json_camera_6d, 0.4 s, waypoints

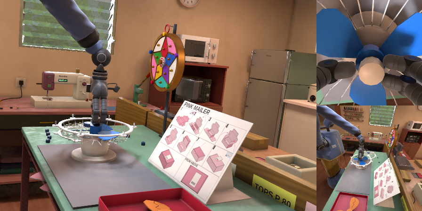R -252 68 1419, -10 98 15, 31 18 -93, 36, tips 0 -30 159, 15 28 160, -15 28 160. Base. Camera 1333, 10 -98 -16
{"arm": {"position": [-0.252, 0.068, 1.419], "rotation": [0.944, 0.046, 0.328, 0.315, 0.179, -0.932], "gripper": 0.036, "thumb": [0.000, -0.030, 0.159], "index": [0.015, 0.028, 0.160], "middle": [-0.015, 0.028, 0.160]}, "base": [0.000, 0.000, 0.000]}

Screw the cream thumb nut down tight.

{"arm": {"position": [-0.253, 0.069, 1.418], "rotation": [0.446, -0.100, 0.890, 0.890, 0.161, -0.427], "gripper": 0.035, "thumb": [0.000, -0.030, 0.159], "index": [0.015, 0.028, 0.160], "middle": [-0.015, 0.028, 0.160]}, "base": [0.000, 0.000, 0.000]}
